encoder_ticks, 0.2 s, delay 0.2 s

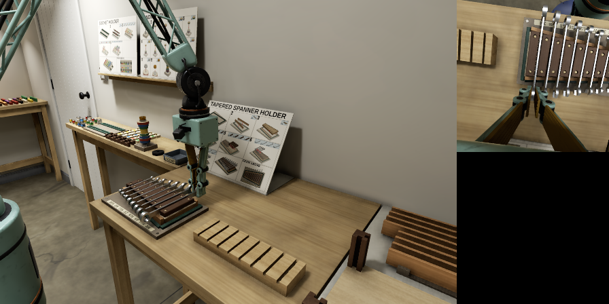R joints 30 29 123 -2 27 -29, 562 -313 55, 0 -1 -100, 0 100 -1, 7. Torso joints 86. Base. Camera 12 -930 481, 70 62 -34, 66 -75 -1
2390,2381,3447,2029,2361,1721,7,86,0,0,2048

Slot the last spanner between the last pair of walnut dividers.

2393,2381,3448,2042,2360,1707,22,86,0,0,2048
